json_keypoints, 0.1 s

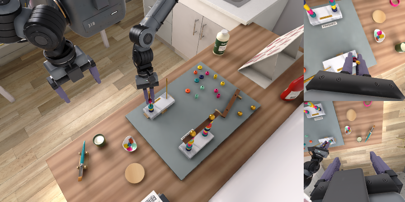R 530 -313 432, 0 0 -100, 0 -100 0, 94. L 537 -82 132, 43 -25 -87, -50 -87 0, 16. Base. Camera 949 -357 894, -45 31 -84, 64 77 -6
{"right": {"points": [530.2, -313.2, 551.9, 530.3, -256.3, 431.8, 530.3, -370.3, 431.9]}, "left": {"points": [485.3, -52.8, 235.9, 528.3, -97.9, 131.8, 546.0, -67.1, 131.9]}, "base": [0.0, 0.0, 0.000]}

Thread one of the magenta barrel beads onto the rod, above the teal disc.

{"right": {"points": [530.3, -313.2, 551.9, 530.3, -256.3, 431.9, 530.4, -370.3, 431.9]}, "left": {"points": [485.8, -51.3, 209.7, 524.6, -103.7, 106.0, 549.8, -61.0, 105.7]}, "base": [0.0, 0.1, 0.000]}
